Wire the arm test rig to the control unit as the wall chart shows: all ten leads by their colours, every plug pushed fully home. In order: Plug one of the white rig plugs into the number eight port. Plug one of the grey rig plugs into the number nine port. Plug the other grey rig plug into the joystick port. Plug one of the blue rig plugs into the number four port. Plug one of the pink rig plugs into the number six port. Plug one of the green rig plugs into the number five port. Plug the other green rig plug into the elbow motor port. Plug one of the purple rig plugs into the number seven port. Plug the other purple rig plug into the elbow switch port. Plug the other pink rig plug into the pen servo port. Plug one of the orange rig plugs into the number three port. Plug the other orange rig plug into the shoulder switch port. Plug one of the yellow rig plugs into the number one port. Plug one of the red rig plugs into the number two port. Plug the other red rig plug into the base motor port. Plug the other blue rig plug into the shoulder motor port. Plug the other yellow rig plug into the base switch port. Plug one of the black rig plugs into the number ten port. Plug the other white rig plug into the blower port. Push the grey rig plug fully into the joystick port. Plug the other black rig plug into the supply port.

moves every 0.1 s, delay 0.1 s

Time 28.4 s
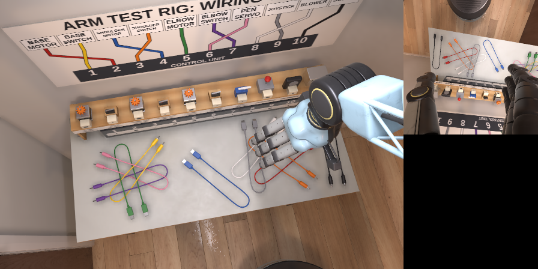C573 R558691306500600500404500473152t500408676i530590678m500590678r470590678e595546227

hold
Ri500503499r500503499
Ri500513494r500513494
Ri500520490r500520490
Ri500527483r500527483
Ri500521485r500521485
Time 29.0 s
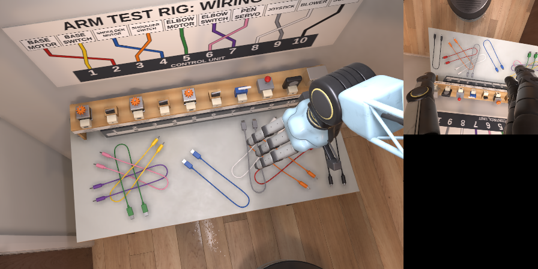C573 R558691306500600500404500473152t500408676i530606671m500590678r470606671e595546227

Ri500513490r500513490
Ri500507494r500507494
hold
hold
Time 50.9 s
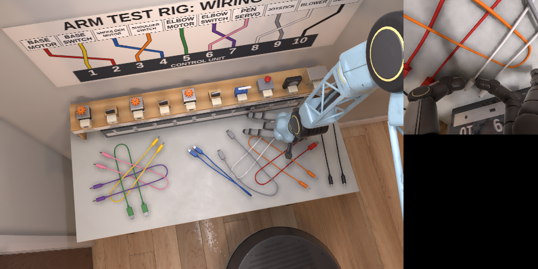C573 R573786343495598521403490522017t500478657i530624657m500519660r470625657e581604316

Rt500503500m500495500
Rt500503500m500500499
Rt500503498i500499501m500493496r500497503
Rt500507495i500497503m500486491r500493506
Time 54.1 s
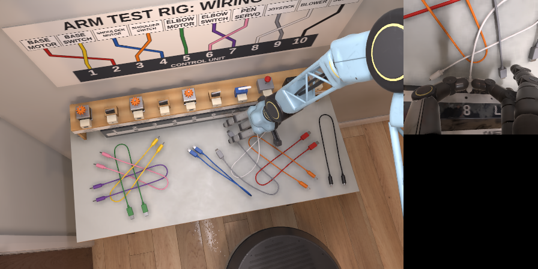C573 R548780347485598511405489470004t500484658i530595676m500511660r470595676e579601314

Rt500506496i500497501m500491495
Ri500499501r500500501
Rr500501500
R500499502i500501500
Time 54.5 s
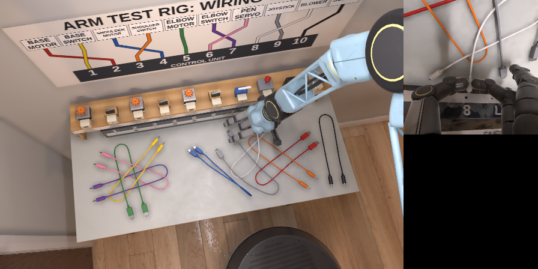C573 R548780347486598511405489470004t500483658i530593677m500511660r470593677e579601314

R501499504
R501500505
R501500505
R500499504
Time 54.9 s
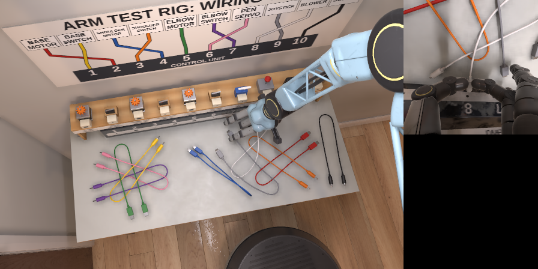C573 R549780349486598511405489470004t500483658i530594677m500511660r470594677e580601314

R500499504501500500500
R501500505
R500501505
R499502504
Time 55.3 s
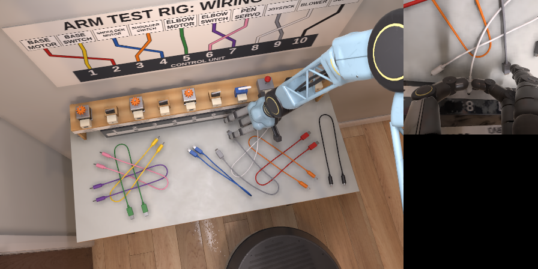C573 R549779351486598512405490470004t500483658i530594677m500511660r470594677e580602315

R499502503
R499502503
R499502503
R499501504
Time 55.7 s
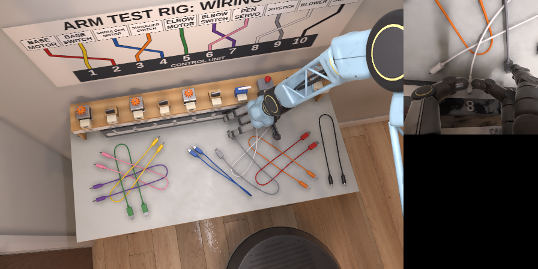C573 R548780352486598512405490470004t500483658i530594677m500511660r470594677e580603315

R499499504
R499498503t500507496m500490495r500501499
R498498503t500509495i500501499m500488493
R497498504501499500500t500510494m500485492
